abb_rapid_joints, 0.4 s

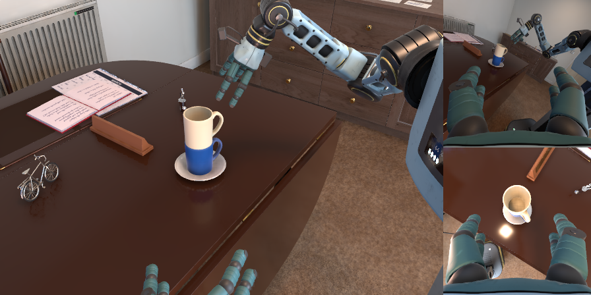R joints -27 48 57 125 -118 98 -82, 363 -520 278, 47 -10 -88, -22 -98 0, 112, tips 18 -66 131, 19 66 131, -19 66 131, -19 -66 131. L joints 45 20 -29 63 -59 94 -149, 504 44 296, -31 -95 -7, -89 27 38, 112, tips 19 66 131, 19 -66 131, -19 -66 131, -19 66 131. Torso joints 718. Camera 530 383 764, -13 -79 -60, -99 16 0
T_ROB_R: MoveAbsJ [-26.8,47.7,57.2,124.5,-117.9,98.2,-82.3], vmax, fine, tool0;
T_ROB_R: g_MoveTo 111.7;
T_ROB_R: Set_thumb [18.4,-66.1,131.1];
T_ROB_R: Set_index [18.6,66.2,130.8];
T_ROB_R: Set_middle [-18.6,66.0,131.0];
T_ROB_R: Set_ring [-18.6,-66.2,131.2];
T_ROB_L: MoveAbsJ [45.2,20.0,-29.1,63.3,-59.3,94.0,-149.2], vmax, fine, tool0;
T_ROB_L: g_MoveTo 111.7;
T_ROB_L: Set_thumb [18.6,66.1,131.0];
T_ROB_L: Set_index [18.6,-66.2,131.0];
T_ROB_L: Set_middle [-18.6,-66.2,131.0];
T_ROB_L: Set_ring [-18.6,66.2,131.0];
Set_torso [718.4];

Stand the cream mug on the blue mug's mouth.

Stop;
